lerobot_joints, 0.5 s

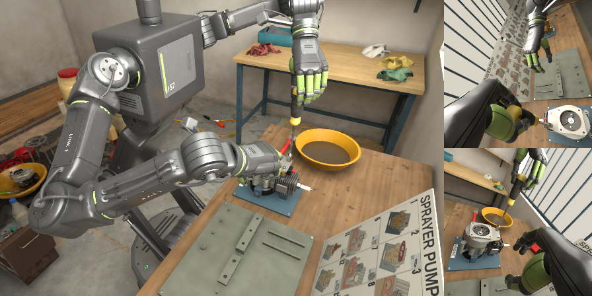R joints 37 55 -24 111 99 -70 -21, 435 -182 1041, -2 34 -94, 49 82 28, 46, tips 15 16 124, 24 77 126, 6 77 125, -10 40 66, -21 39 59. L joints 110 34 -90 104 100 -60 13, 452 13 1149, 1 0 -100, -50 87 -1, 21, tips 19 -28 124, 15 -65 125, 2 -62 125, -12 -58 122, -27 -60 110. Torso joints 453. Base. Camera 605 -639 1476, -40 70 -60, 87 48 -2
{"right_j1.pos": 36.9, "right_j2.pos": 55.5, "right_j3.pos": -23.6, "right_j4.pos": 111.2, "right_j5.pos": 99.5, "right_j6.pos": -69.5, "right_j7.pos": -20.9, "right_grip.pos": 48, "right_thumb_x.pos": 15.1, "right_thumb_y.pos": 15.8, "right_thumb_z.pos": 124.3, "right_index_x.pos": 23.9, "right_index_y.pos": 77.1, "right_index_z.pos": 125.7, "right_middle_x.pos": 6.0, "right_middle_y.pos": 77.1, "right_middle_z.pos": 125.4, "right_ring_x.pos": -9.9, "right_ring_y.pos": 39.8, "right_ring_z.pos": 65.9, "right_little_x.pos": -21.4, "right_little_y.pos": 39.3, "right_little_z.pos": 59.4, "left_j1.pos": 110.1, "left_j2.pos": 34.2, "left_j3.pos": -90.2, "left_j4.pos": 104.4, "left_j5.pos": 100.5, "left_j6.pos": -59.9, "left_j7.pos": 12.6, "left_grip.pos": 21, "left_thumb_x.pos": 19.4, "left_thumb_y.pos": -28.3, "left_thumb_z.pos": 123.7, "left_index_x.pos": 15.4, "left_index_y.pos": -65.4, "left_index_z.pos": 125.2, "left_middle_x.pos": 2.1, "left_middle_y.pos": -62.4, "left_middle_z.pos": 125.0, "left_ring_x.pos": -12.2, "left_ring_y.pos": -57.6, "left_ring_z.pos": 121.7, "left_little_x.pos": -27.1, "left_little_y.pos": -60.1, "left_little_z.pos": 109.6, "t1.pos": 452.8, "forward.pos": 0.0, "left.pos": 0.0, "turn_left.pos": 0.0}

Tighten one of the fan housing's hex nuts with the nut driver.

{"right_j1.pos": 36.9, "right_j2.pos": 55.5, "right_j3.pos": -23.5, "right_j4.pos": 111.3, "right_j5.pos": 99.5, "right_j6.pos": -69.5, "right_j7.pos": -20.8, "right_grip.pos": 49, "right_thumb_x.pos": 15.0, "right_thumb_y.pos": 15.9, "right_thumb_z.pos": 124.3, "right_index_x.pos": 23.9, "right_index_y.pos": 76.9, "right_index_z.pos": 125.6, "right_middle_x.pos": 6.0, "right_middle_y.pos": 77.0, "right_middle_z.pos": 125.4, "right_ring_x.pos": -9.9, "right_ring_y.pos": 39.8, "right_ring_z.pos": 65.4, "right_little_x.pos": -21.3, "right_little_y.pos": 39.4, "right_little_z.pos": 59.4, "left_j1.pos": 97.5, "left_j2.pos": 23.0, "left_j3.pos": -76.2, "left_j4.pos": 77.8, "left_j5.pos": 124.7, "left_j6.pos": -86.6, "left_j7.pos": -55.8, "left_grip.pos": 6, "left_thumb_x.pos": 14.7, "left_thumb_y.pos": -65.3, "left_thumb_z.pos": 106.7, "left_index_x.pos": 19.6, "left_index_y.pos": -39.2, "left_index_z.pos": 114.6, "left_middle_x.pos": 5.0, "left_middle_y.pos": -49.6, "left_middle_z.pos": 119.3, "left_ring_x.pos": -12.2, "left_ring_y.pos": -58.4, "left_ring_z.pos": 121.8, "left_little_x.pos": -27.0, "left_little_y.pos": -60.0, "left_little_z.pos": 109.6, "t1.pos": 452.9, "forward.pos": 0.1, "left.pos": 0.0, "turn_left.pos": 0.0}
